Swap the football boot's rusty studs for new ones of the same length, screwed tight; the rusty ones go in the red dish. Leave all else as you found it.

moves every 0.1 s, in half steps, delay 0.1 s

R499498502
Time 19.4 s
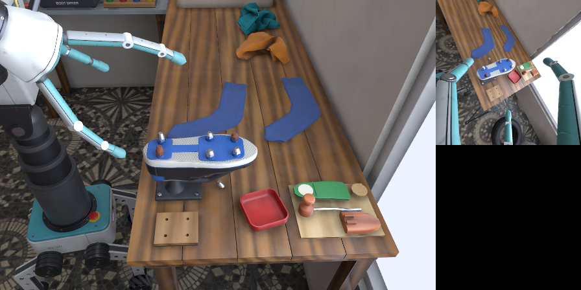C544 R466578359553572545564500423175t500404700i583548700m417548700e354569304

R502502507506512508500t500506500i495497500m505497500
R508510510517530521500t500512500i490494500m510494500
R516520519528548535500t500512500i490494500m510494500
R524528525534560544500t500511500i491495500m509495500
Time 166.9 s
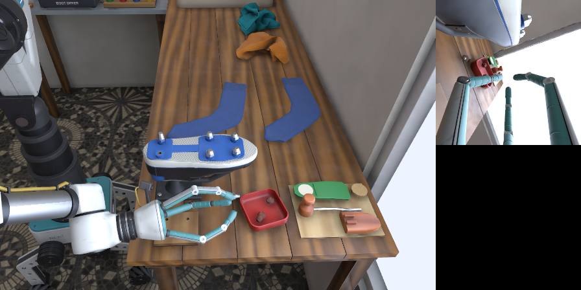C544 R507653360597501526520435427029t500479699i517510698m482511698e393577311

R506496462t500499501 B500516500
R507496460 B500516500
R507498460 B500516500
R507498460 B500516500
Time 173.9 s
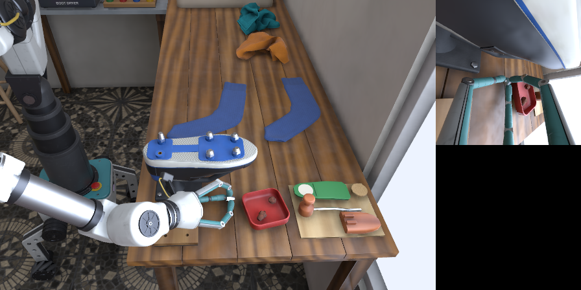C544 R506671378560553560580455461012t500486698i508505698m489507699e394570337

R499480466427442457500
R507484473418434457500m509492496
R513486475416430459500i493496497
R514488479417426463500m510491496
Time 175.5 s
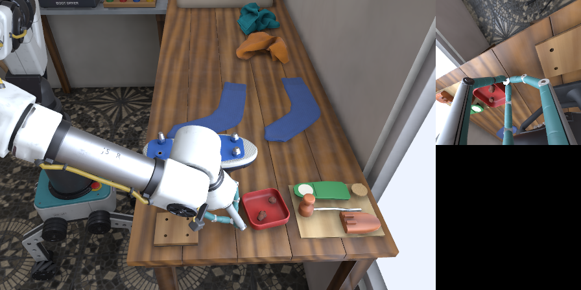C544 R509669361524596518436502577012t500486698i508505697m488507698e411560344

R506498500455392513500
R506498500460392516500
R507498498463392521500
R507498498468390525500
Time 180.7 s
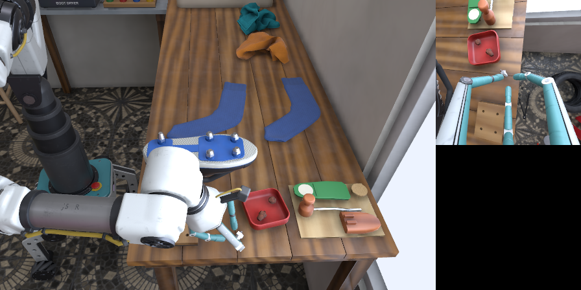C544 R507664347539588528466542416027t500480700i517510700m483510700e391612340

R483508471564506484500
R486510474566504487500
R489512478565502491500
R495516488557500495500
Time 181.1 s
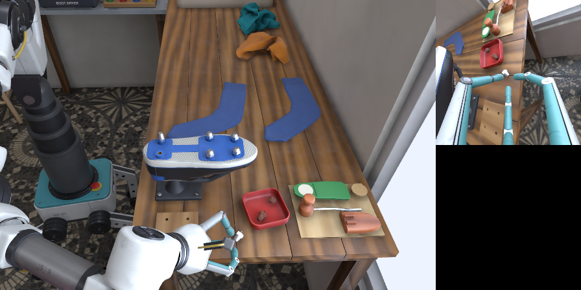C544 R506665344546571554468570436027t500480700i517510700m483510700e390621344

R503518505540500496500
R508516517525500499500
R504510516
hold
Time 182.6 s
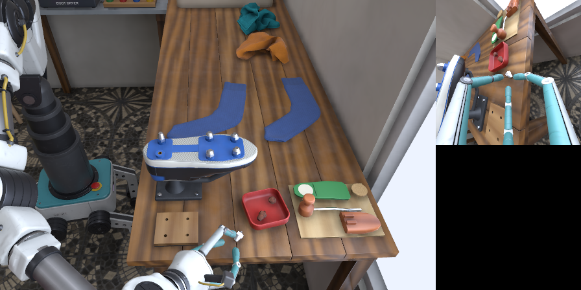C544 R507668346547554569470584455027t500480700i517510700m483510700e399627348

R493496502
hold
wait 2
R504504516
R512514526
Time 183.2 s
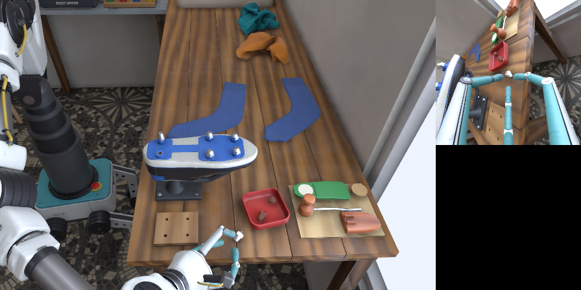C544 R507668346547554569470584455027t500480700i517510700m483510700e399627348

R519520536
R521522539
R518520534500502500500
R513516528
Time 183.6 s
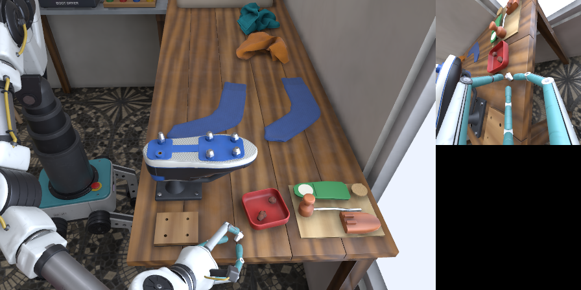C544 R510672351547554569470584455027t500480700i517510700m483510700e400630350

R507510521
R503502511500500500500
Ri500501500m500501500
Rt500503500i497499500m503500500
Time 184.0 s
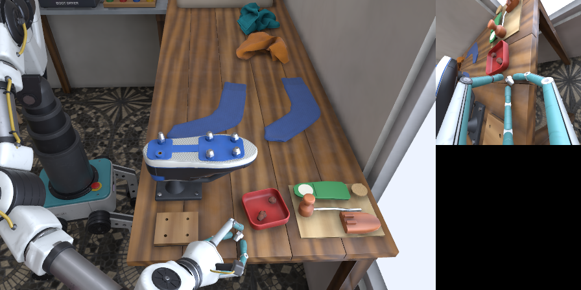C544 R512674354547554569469584455026t500480700i517509700m483509700e400631351

Rt500505500i495499500m505499500
Rt500505500i495499500m505499500
Rt500505500i495498500m505499500
Rt500505500i495498500m505498500
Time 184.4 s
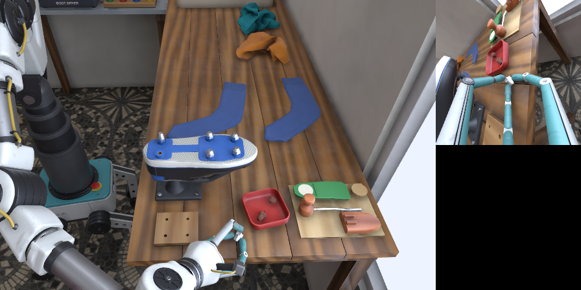C544 R512674354547555569469584455016t500486700i513507699m487507699e401631351

Rt500505500i500501500m500501500
Rt500502499i496498498m504499498
Rt500506497i490495496m510495496
Rt500509496i485492494m515492494
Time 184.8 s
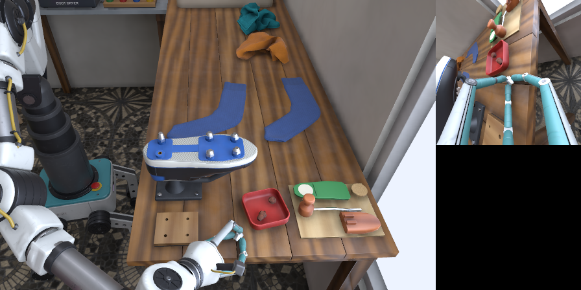C544 R512674354547554569469584455014t500488700i513507700m487507700e401631351

Rt500510496i484493494m515493494
Rt500508497
Rm515494495
Rt500507498i484494494
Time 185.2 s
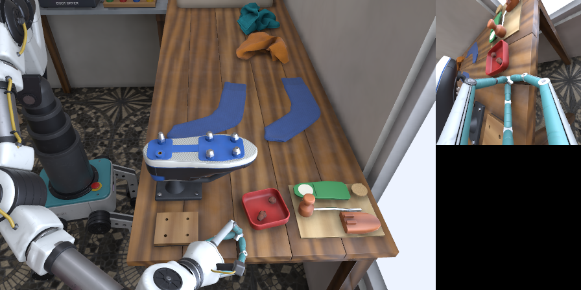C544 R512674354547554569469584455010t500491698i511505699m489505699e401631351

Rm515495495
hold
hold
R493478502507508512500
R491462504514520525500
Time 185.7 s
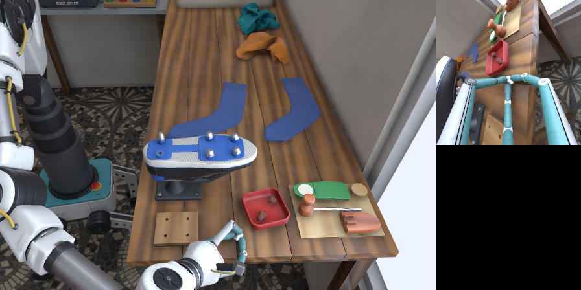C544 R512674354547554569469584455010t500491698i511505699m489505699e401631351

R483456508526540549500t500506498i483495494m516495494e481488487
R478464511537556568500
R476476512545568580500
R478482511548574583500
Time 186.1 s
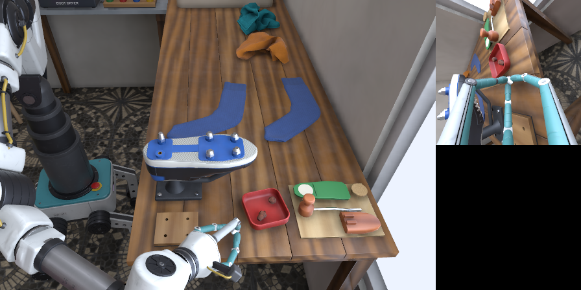C544 R509668355547558567432572486009t500492698i511506699m489506699e395628348

R480486511549578586500i484495494m516496494
R483488510550580584500
R485492510550582584500
R487494509548582581500t500505498i483496494
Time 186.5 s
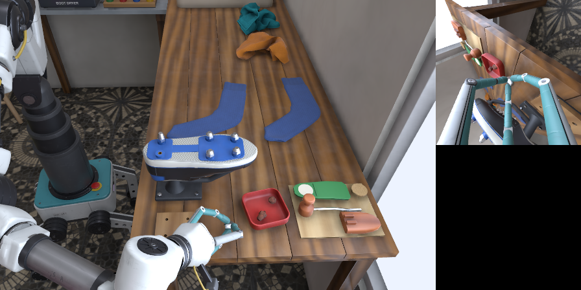C544 R507667356547562563412534532009t500492698i511506699m489506699e390625346

R490494508548584581500t500505499
R492496508549586580500t500504499
R492498508549588578500e493474488
R492498506547588577500e497474489
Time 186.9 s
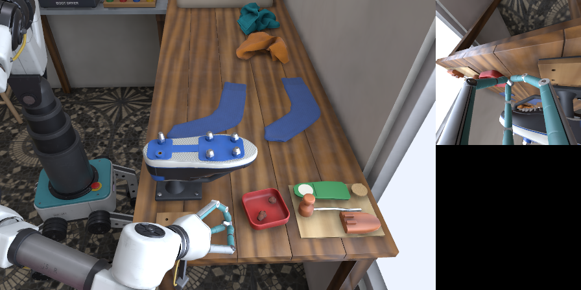C544 R506667356547567558436481574009t500492698i511506699m489506699e386620343

R492498508548590575500
R492498508549590573500m517496494
R491498510547590571500
R489500509544586566500
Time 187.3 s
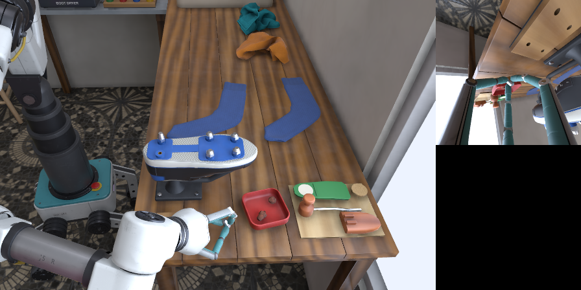C544 R505668357545571553496442581009t500492698i511506699m489506699e384616341

R492508508536570551500t500503499
R492516506525550536500i483496494
R493512502515528521500
hold
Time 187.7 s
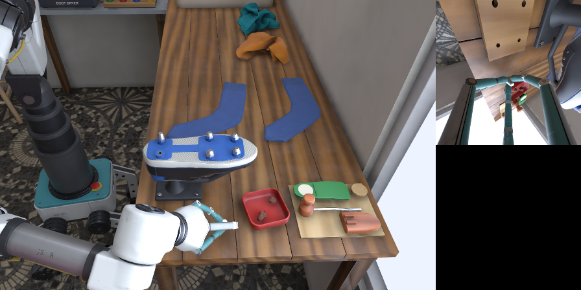C544 R504670358545574550542433561010t500492698i511506699m489506699e383612339

hold
hold
hold
Rt500502500i482496494
hold
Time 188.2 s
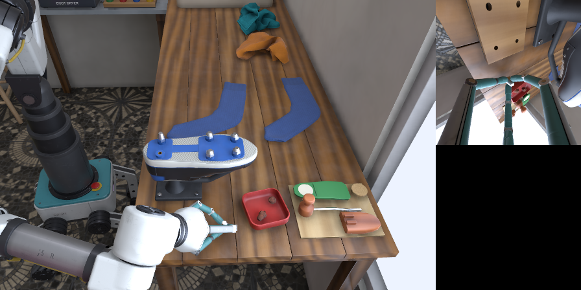C544 R504670357544574551546433558010t500492698i511506699m489506699e383611339

Rm518497494
hold
hold
R499500504496500507500m517496494
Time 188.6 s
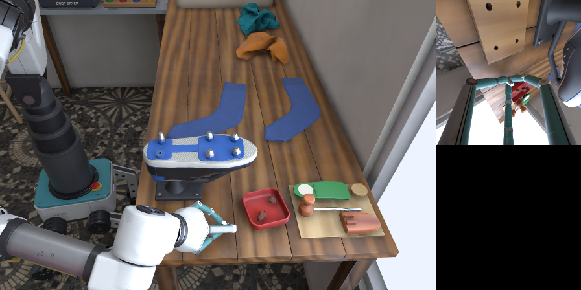C544 R504670357544574551546433558010t500491699i511506699m489506699e383611339

R501504504494498513500
R501506502494498513500
R499506502
hold
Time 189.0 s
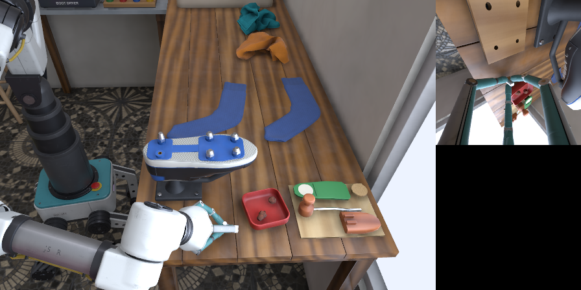C544 R504672358540578549549437560010t500491699i511506699m489506699e387608338

R495500503t500502499i486497495m513497495
Rt500501500i495499499m504499499
Rt500499500i501500500m499500500
Rt500498500i501501500m499501500
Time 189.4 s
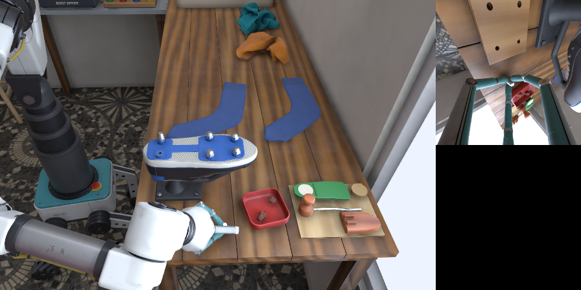C544 R504673358539578549550438560011t500491699i512506700m488507699e387607338

Rt500498500i501501500m499501500
Rt500497500i502501500m499501500
Rt500493500i504503500m496503500
Rt500492501i504503500m496503500
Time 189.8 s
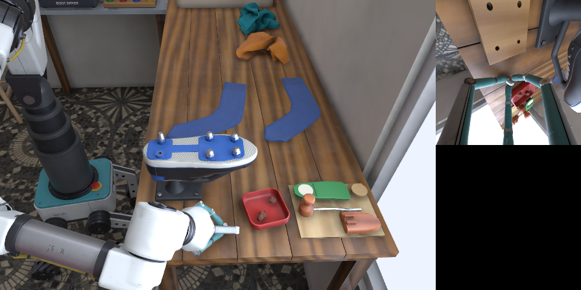C544 R504673358539578549550438560016t500488699i514508700m486508700e387607338

hold
Rm499500500
R498498501498500501500t500495500i501501500m499501500
R498492506487500509500t500491500i504502500m496502500
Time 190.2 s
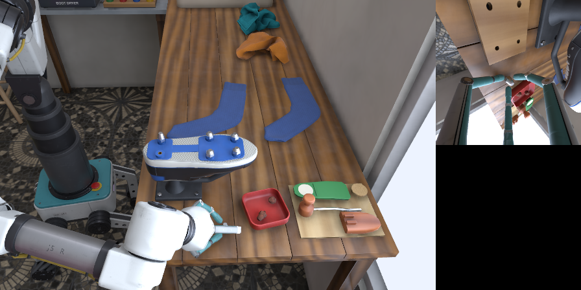C544 R504673358538578549550438561026t500482699i518510700m482510700e387607338

R504486509474500518500t500490501
R507482514461500529500t500490501
R508484517455500536500
R509488519450500540500
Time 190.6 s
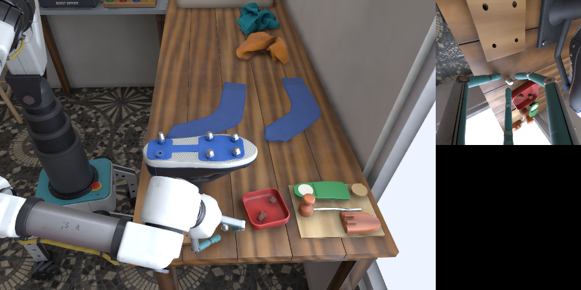C544 R504672358526591533557458570039t500472699i521512700m479512700e396594337

R509492519450500540500t500502500
R509496519453500537500t500504500
R508500517458500532500t500504500
R505502512471500521500
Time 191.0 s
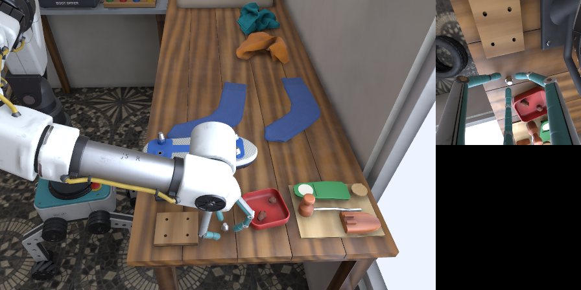C544 R505672359505600506563492577037t500475699i521512700m479512700e417569345

hold
hold
hold
hold
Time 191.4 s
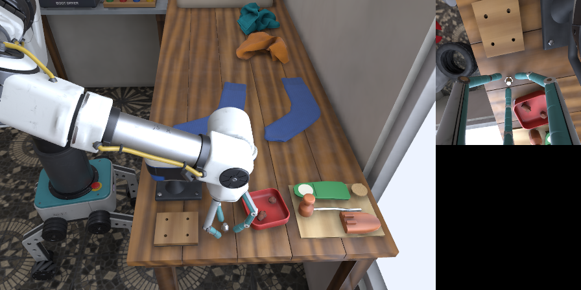C544 R505673359500600500563500577036t500476699i521512700m479512700e423565348

hold
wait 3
R495500503500510500500i498499500m501499500
R495502503500518500500t500505499i492495498m507496498
R495502503500518500500t500502500i497499500m502499500
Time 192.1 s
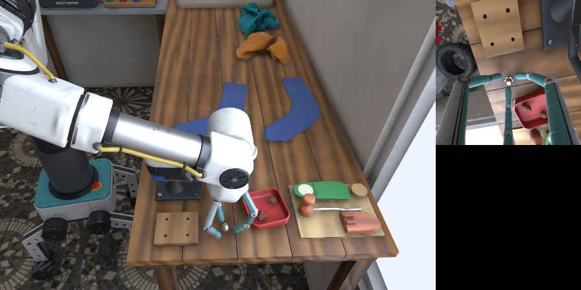C544 R505673359500600500565500576035t500476699i520512700m479512700e423565348

R495500503t500506500i496498500m505497500
Rt500509501i497498501
Rt500504500i496497500m504498500
Rt500504500i496497500m504498500
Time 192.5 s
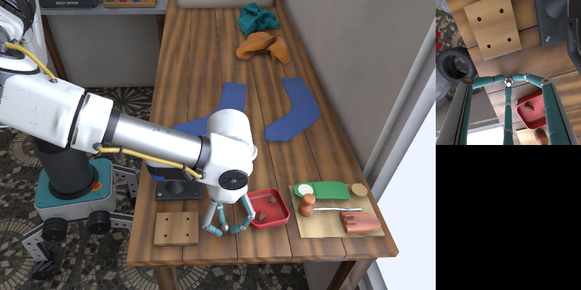C544 R505674359500600500570500571019t500485700i514508700m485508699e423565348

Ri498499499m501500500
Rt500510497i489494496m510495496
Rt500516494i480489491m519489492
Rt500520492i476486488m524486489
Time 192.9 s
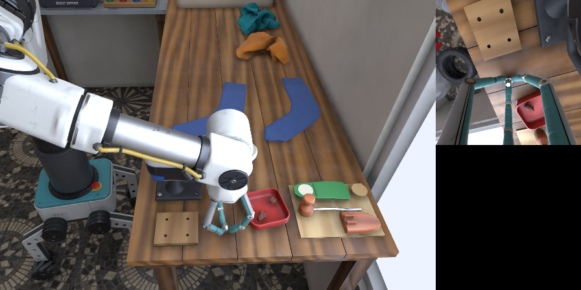C544 R505674359500600500570500571013t500488699i511506699m488507699e423565348

Rt500518493
Ri477486489
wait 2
R498464501499490498500
R496430501497474497500
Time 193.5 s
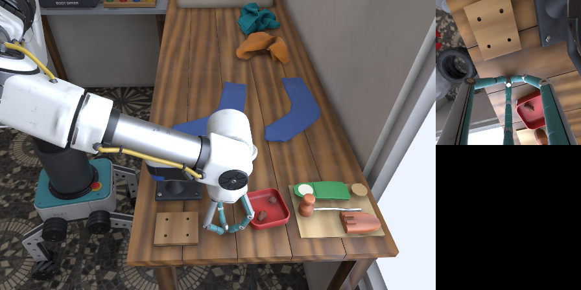C544 R505674359500600500570500571011t500489698i510506698m488507698e423565348

R493400504491444495500e469490485
R486392505485414496500
R484400506476392498500
R481414507471384500500
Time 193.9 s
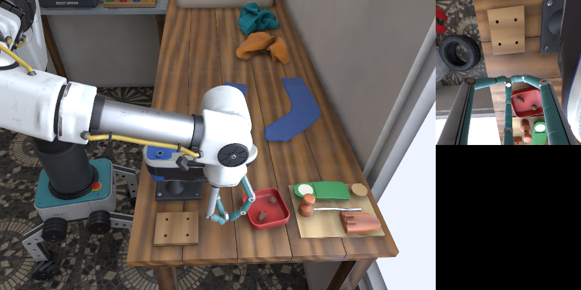C544 R504658359504600495541503591011t500489698i510506698m488507698e415563345

R479430509470380504500
R477442510469380508500e474502489
R474450512468378512500e475512487
R474456514469378516500
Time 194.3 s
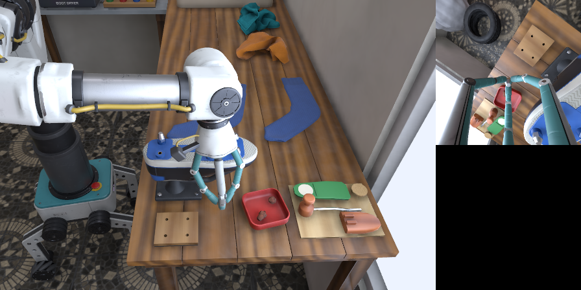C544 R502646360510598482472520594011t500489698i510506698m488507698e410563343

R473460515468378520500
R471464517468378525500
R468466520469376529500
R467468522471376531500
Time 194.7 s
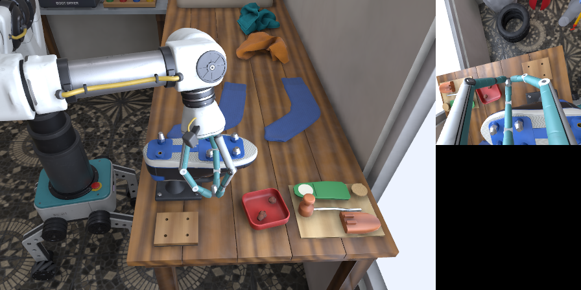C544 R498641361514595474421527555011t500489698i510506698m488507698e407563342

R467470524474376534500e482512491
R467474524475376537500e484514491
R464476525477376539500
R462478527479376540500m524487489
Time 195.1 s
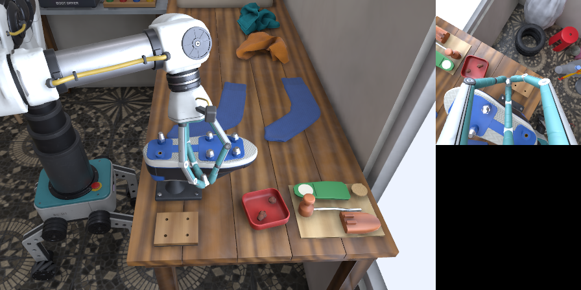C544 R493636365517594470404509475011t500489698i510506698m488507698e404564340

R461478529481376540500
R461478531485376541500
R461478531489376541500
R458478532491376541500
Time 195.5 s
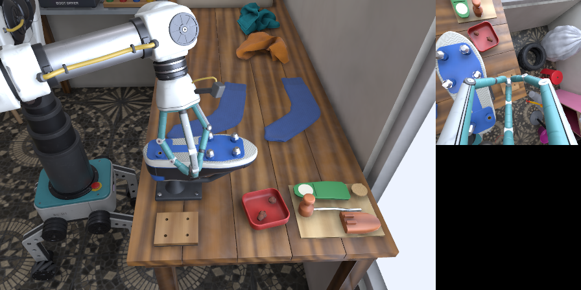C544 R487633369516594471438487423011t500489698i510506698m489507698e402564340

R458480532496378538500
R458482534498378537500
R457482536503378534500
R458484534506376533500
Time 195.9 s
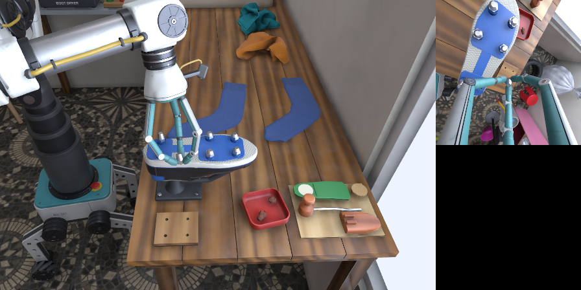C544 R480630375512597478508477403011t500489698i510506698m489507698e398563339

R458484534511378530500
R458486532514378526500
R461486531515382523500
R465490528516388519500
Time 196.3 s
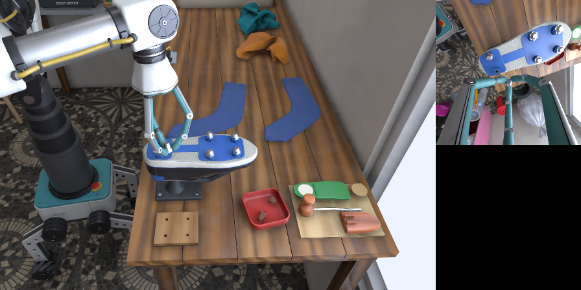C544 R472628382505600492579491439011t500489698i510506698m489507698e394562338

R476504520513412512500
R486518513509440506500
hold
R496508505
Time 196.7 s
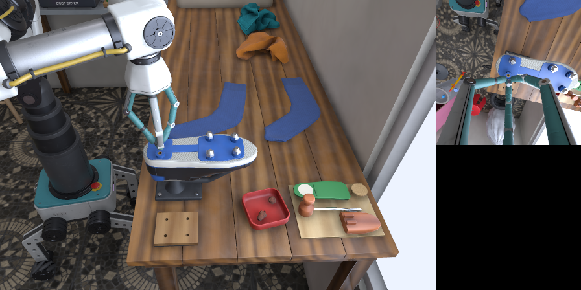C544 R468629385501600500598499481011t500489698i510506698m489507698e392563338

R497502503500496500500
hold
hold
hold
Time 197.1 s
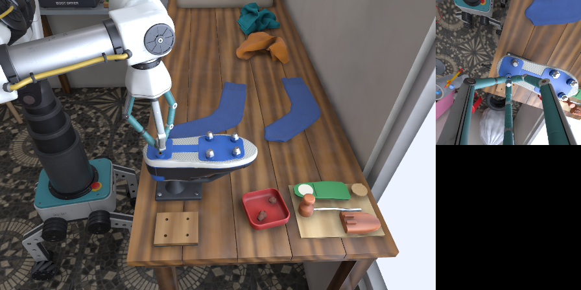C544 R467630385500600500599500486011t500489698i510506698m489507698e392563338

hold
R499496502
R501496502
hold
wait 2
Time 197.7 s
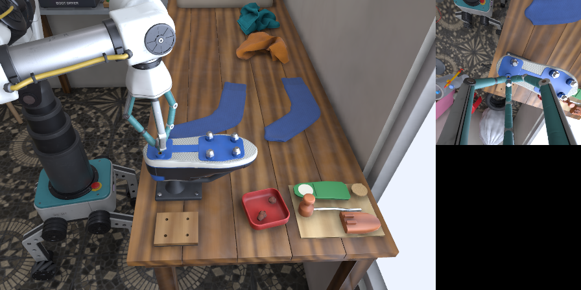C544 R468630385500600500599500486011t500489698i510506698m489507698e392563338

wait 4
R497510503
R495520503
R495522503
R498516501
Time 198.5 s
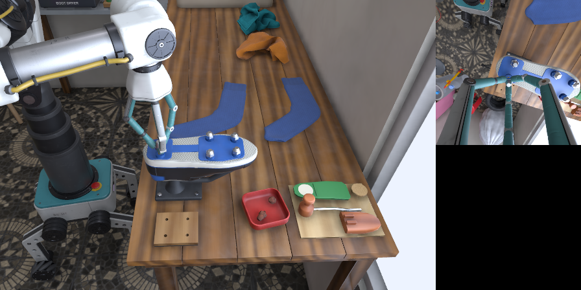C544 R468633385500600500599500486011t500489698i510506698m489507698e392563338

R498510501
R499506502
hold
hold
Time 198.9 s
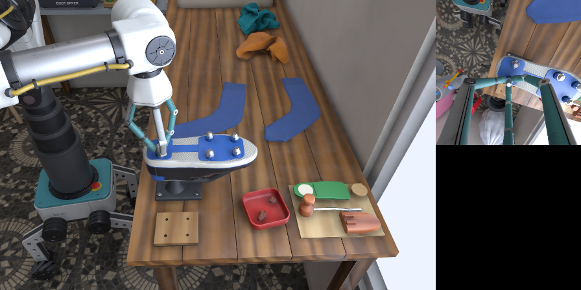C544 R468635385500600500599500486011t500489698i510506698m489507698e392563338

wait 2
R499498502498502499500
R499498502498514499500
R499498502500532500500
R499498502500556500500t500517494i476488489m524486489
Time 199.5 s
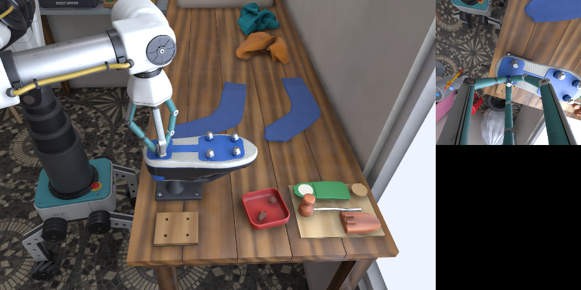C544 R468635385500600500598500482011t500489698i511506698m489507698e392563338

R499498502500580500500
R499498502500604500500
R499496502500622500500
R498496501500634500500
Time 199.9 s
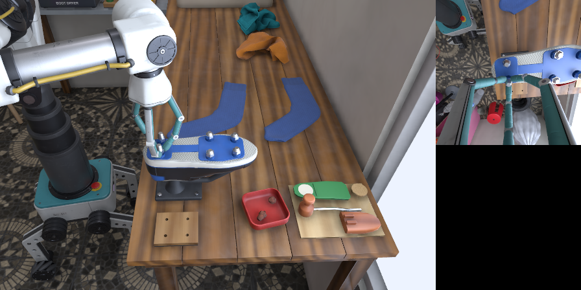C544 R468635385500600500579500438011t500489698i510506698m489507698e392562338

R498498501500638500500
R498498501500640500500
R498496501500642500500
R498496501500642500500
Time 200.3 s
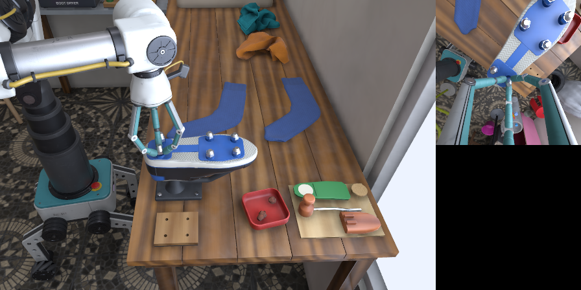C544 R468635385500600500510500401011t500489698i511506698m490507698e392558339

R498496501500642500500
R498498501500640500500
R496496501500640500500
R495496503500642500500
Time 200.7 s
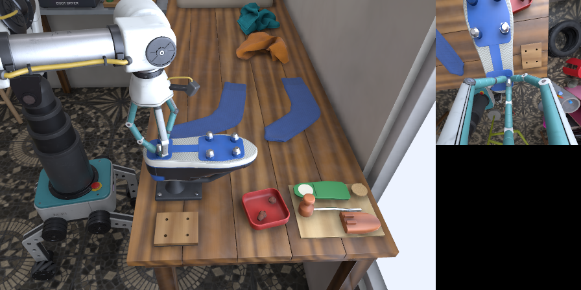C544 R468635385500600500434500425011t500489698i511506698m489507698e391553340

R495496503500642500500
R497496503500642500500
R497496503500640500500i475489489m522486489
R497496503500640500500
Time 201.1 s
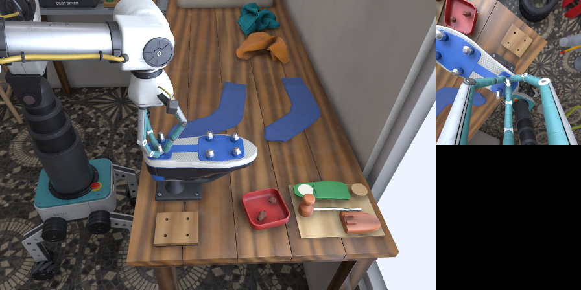C544 R468635385500600500400500498011t500489698i511505698m489507698e391546343

R497496503500640500500
R497496503500642500500
R497496503500642500500
R497496503500642500500
